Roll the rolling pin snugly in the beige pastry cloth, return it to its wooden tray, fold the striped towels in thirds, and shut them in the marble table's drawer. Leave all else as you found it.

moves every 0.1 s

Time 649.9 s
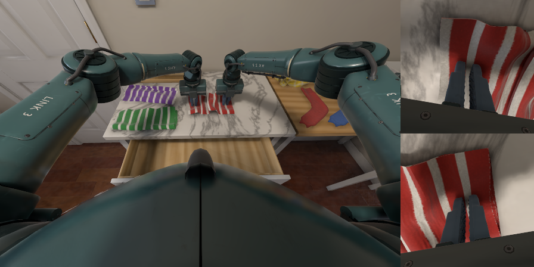C554 R532615379501600509600499504007e571537315 L491615377500600509600500505008e445541317 E500554

R499502500
R499502500499500500507 L502502499500501499507
R499502500499500500500
L500502500500500500500
hold
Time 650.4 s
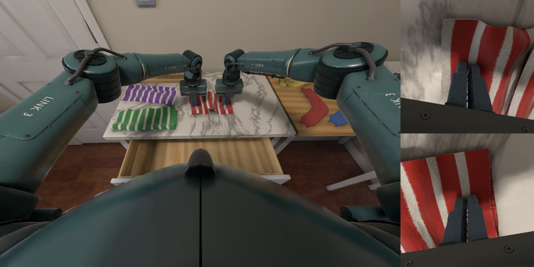C554 R532615379500600509600499504004e571537315 L491615377500600509600500504004e445541317 E500554

L500502500
hold
R500502500500500500497 L500502500500500500497
hold
hold
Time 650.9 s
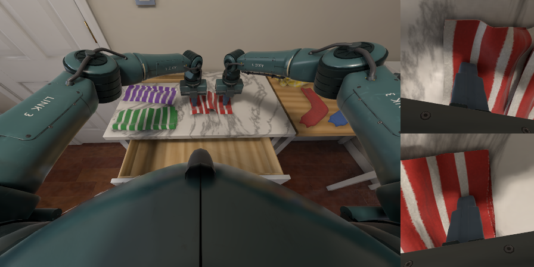C554 R532615379500600509600499504000e571537315 L491615377499600509600500504000e445541317 E500554

hold
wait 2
R506502501
R511502501
R514502501
R514502501
